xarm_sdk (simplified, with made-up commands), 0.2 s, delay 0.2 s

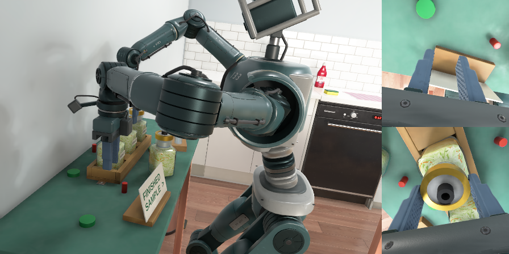R 471 -63 155, 1 -1 -100, 98 -20 1, 59. L 393 273 151, 0 0 -100, 0 -100 0, 30. Base. Camera 145 936 485, 9 -95 -31, -98 -13 11
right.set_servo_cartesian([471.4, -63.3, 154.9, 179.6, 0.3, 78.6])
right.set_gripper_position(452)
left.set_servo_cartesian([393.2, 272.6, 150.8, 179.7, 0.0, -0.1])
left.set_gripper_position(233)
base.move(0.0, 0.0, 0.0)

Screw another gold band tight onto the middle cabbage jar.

right.set_servo_cartesian([469.6, -63.9, 154.9, 179.7, 0.3, 78.7])
right.set_gripper_position(529)
left.set_servo_cartesian([393.3, 272.7, 150.9, 179.7, 0.1, -0.1])
base.move(-0.2, -0.2, 0.0)
